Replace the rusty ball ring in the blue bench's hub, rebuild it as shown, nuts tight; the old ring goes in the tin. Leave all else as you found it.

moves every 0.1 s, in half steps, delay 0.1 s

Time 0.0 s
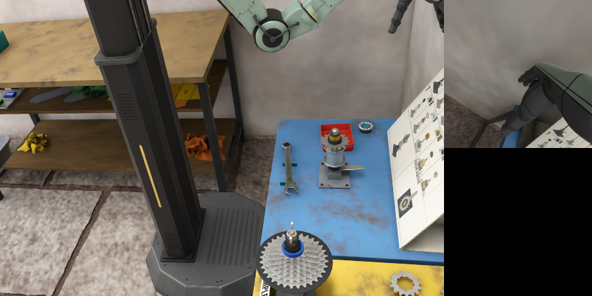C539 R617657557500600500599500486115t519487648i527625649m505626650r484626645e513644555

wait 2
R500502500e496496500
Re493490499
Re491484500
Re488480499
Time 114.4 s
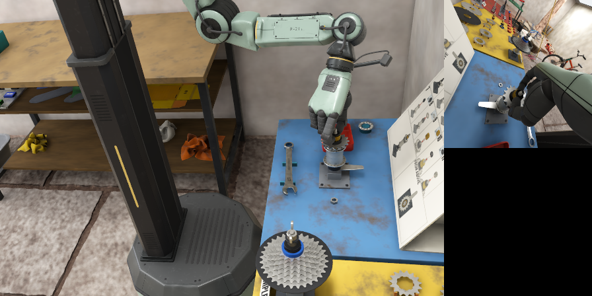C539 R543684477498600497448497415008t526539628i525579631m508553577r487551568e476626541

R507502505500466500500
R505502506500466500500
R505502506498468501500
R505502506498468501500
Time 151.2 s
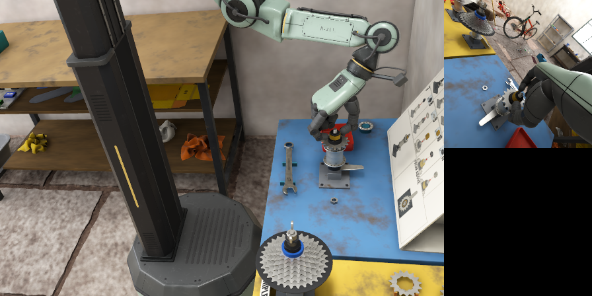C539 R543683477496600499404496472016t522532629i523581630m508553590r487548579e497610527

R500500500500496500500
R500500500500492500500t500498500i500495501
R498500501500486500500t500498499i500499500
R498502501500478500500t501502498i501496498m500500499r500500499
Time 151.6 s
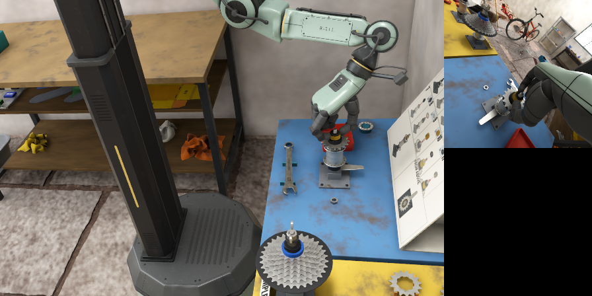C539 R543683477496600499406496465013t522532629i523577631m508553590r487548579e496612529

R500500500500466500500t501508497i502493496m500499496r500500496
R500500500500454500500t501509497i502492496
R499500498500440500500t500504499i501496499m500500496r500500496
R499500498500430500500t500505499i501495498m500500496r500500497
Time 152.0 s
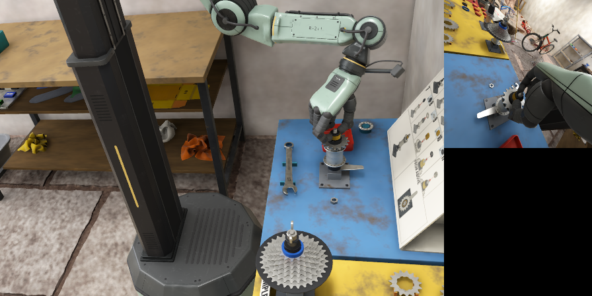C539 R542683476497600498424496435010t523535628i524576630m508552585r487548575e486620535

R499500498499426498500i500494498m500500496r500500497
R499500498497426499500t500506498i501492497m500500496r500501497
R501500497498426501500t500507497m500500496r500501497
R501502497500428500500t501509496i502491496m500500496r500501497
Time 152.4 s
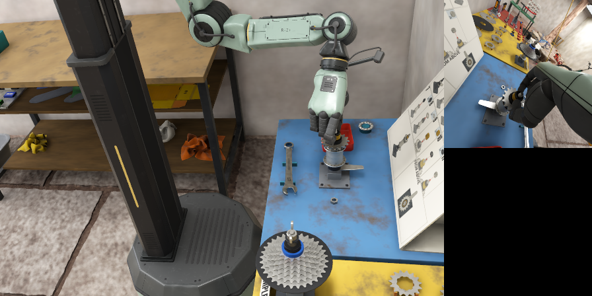C539 R542683476498600496464496407010t523535628i524576630m508552581r487549572e473627541

R499502498499428498500t501510496i502490495m500500496r500501497
R499500498499428498500m500501497
R501500497500430500500r500501498
R502500499500436500500m500502499r500502499
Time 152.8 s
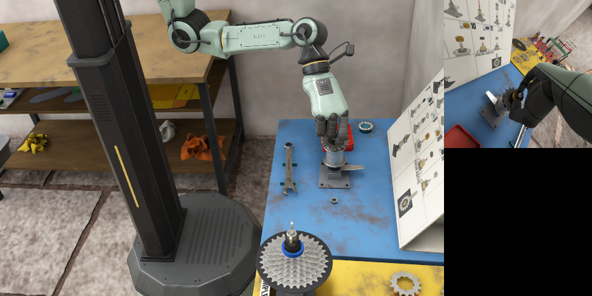C539 R542683475500600496518496402010t523536628i524576630m508553576r487550569e458632546

R502500499499442498500
R502500499499444498500
R502500499500446500500
R502500499500448500500
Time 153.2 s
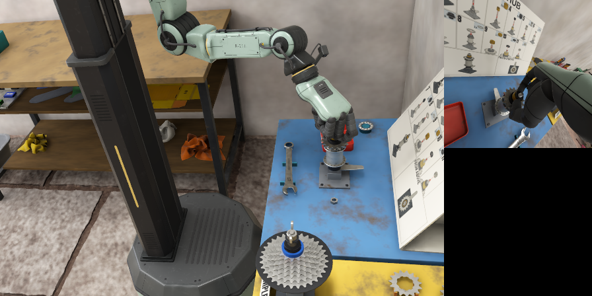C539 R543683475502600497559496420010t523536628i524576630m508554576r487552568e450633548

R502500499500448500500
R503500501500446500500
R503500501500446500500
R503500501502446499500
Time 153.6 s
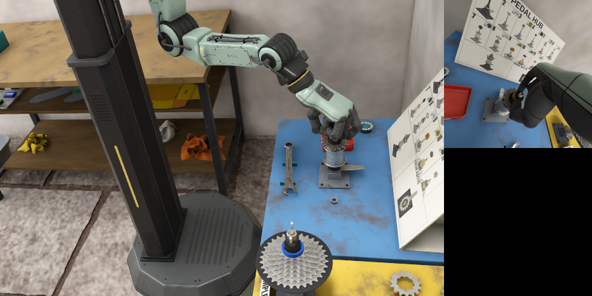C539 R543683475503600498586496450010t522536628i524576630m508554576r487552568e450633546

R503500501502444499500
R503500501500440500500
R503500501500436500500
R504500503500432500500
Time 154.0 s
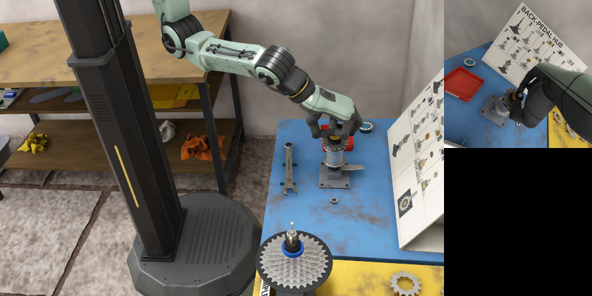C539 R544683475504600500600496498010t522536628i524576630m508554576r487552568e455631536

R504502503500428500500
R502500504501426502500
R502500504501426502500
R502500504501426502500
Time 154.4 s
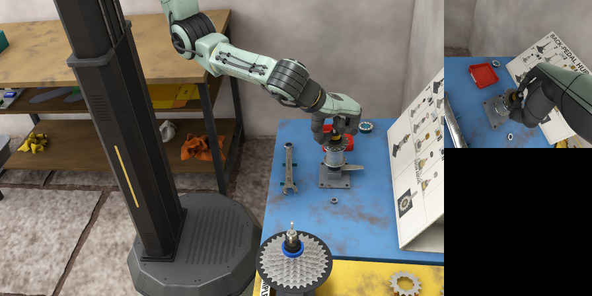C539 R544683475504600502589496545010t522536628i524576630m508554576r487552568e462627525

R502500504500426500500
R500500504500426500500
R500500504500426500500
R500500504501428502500
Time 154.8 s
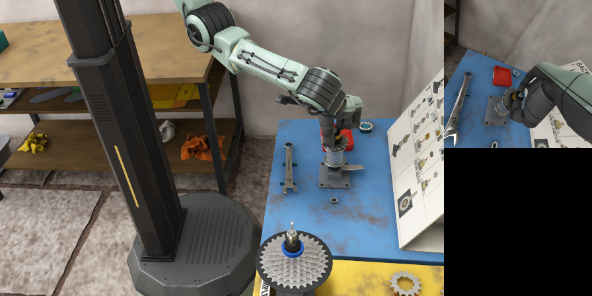C539 R544683476503600504544496590010t522536628i524576630m508554576r487552568e479612508

R500500504499432503500
R500500504498440501500
R499500503500448500500
R499500503500462500500
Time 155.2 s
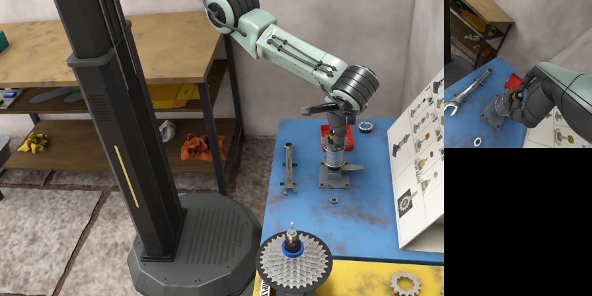C539 R544683476500600504499496600010t523536628i524576630m508554576r487552568e493598500

R499500503498476501500
R499500503498486501500
hold
hold
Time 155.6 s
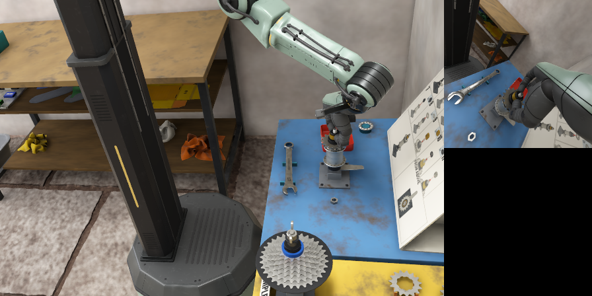C539 R544683476500600504486496599010t523535628i524576630m508554576r487552568e498592499

R498500501500504500500t501508497i501491497
R498502501500508500500t500504499i500496499
R498502501498512501500t500499500i500501500
R498502501498518501500
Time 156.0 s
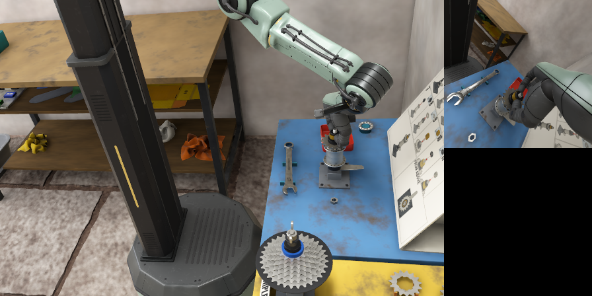C539 R544683476499600505489495599011t522535629i524576631m508554576r487552568e497593499

R500502500500532500500
R500502500499544498500t501499499i500501499
R497502499499556498500t501498500i500502500
R497502499500564500500t501496500i500504499
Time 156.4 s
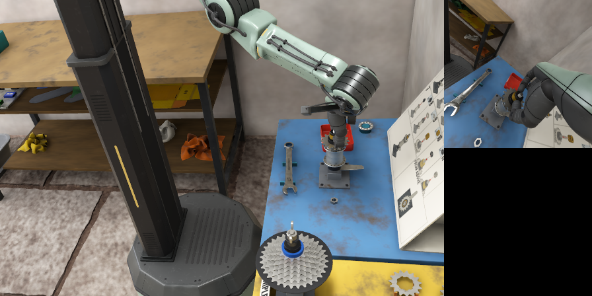C539 R545683476501600504514496599013t522533629i524577630m508554576r487552568e490602502

R497502499500570500500t501496500i500503500
R499502498499574498500
R498500496499578498500t500501500i499501501m500499506r500498505
R499500498499578498500m500498509r500497508
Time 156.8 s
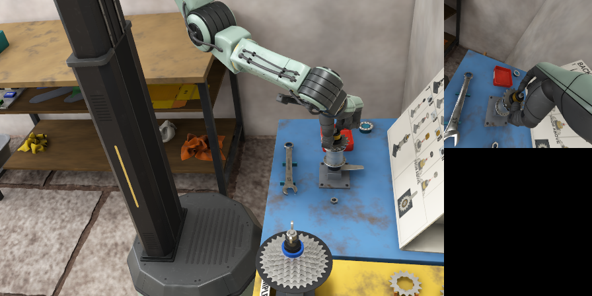C539 R544683476502600503568496573019t523529629i524581630m508554577r487552569e472619514

R497500499499576498500m500498509r500497508
R497500499499576498500m500500507r500499506
R497500499499578498500m500500505r500499504
R497498499499578498500r500500503
